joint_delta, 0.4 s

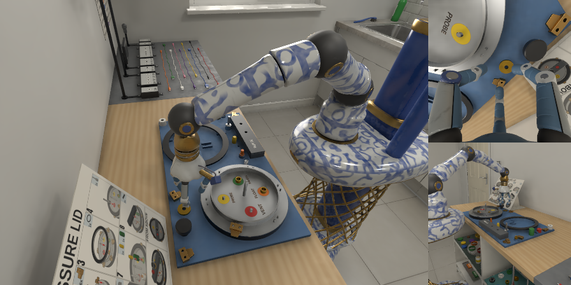R joints -31 54 -30 71 28 63 -11, 621 141 86, 0 1 -100, 99 15 0, 50, tips 0 -33 146, 29 17 147, -29 16 146. Torso joints 525. Base. Camera 671 573 639, -20 -74 -64, -97 24 3

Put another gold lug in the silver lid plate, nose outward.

R594575524389496520424499t500500500i500500499m500500500 B500500500
